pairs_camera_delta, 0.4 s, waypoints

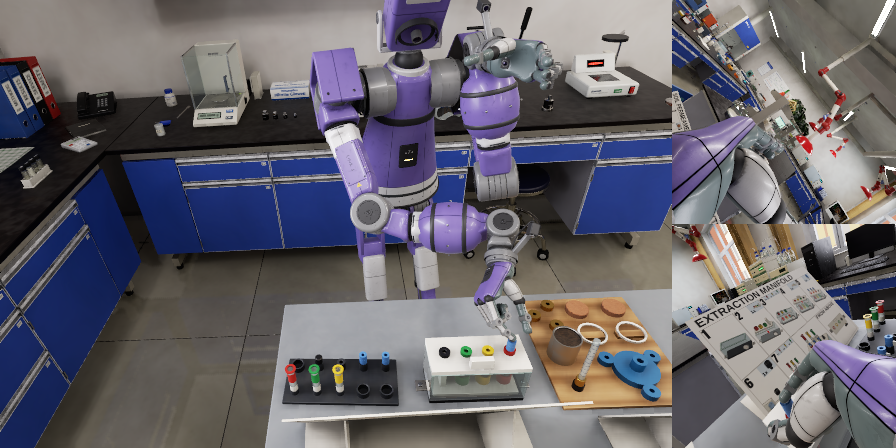R 350 206 838, 41 87 -28, -89 31 -34, 12, tips 15 27 125, 15 65 125, 7 44 69, -10 40 65. L 263 -247 668, -59 44 -68, -81 -26 53, 96, tips 15 12 123, 21 -106 124, 4 -106 125, -13 -107 122. Base. Camera 1670, -7 -81 -58

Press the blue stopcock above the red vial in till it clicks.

R: position x=-1 y=+10 z=+13 rotation rx=+0.4 ry=-0.1 rz=-0.1 grip=+1 thumb thumb_x=+0 thumb_y=-1 thumb_z=+0 index index_x=-1 index_y=+1 index_z=+0 middle middle_x=+0 middle_y=+0 middle_z=+4 ring ring_x=+0 ring_y=+0 ring_z=+0 | L: position x=+1 y=+0 z=+0 | base forward=+0 left=+0 turn_left=+0.0
